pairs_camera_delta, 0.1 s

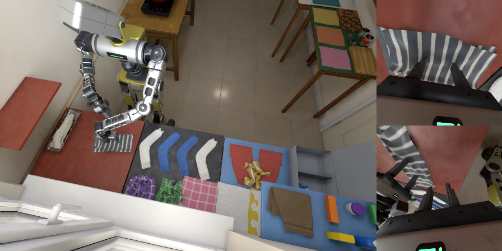R -526 -57 1245, 40 72 58, -2 -62 78, 31. L -515 105 1244, -2 44 90, 100 3 1, 60. Base. Camera 1980, 2 -44 -90

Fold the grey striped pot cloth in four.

L: position x=+0 y=+1 z=+3 | base forward=+0 left=+0 turn_left=+0.0
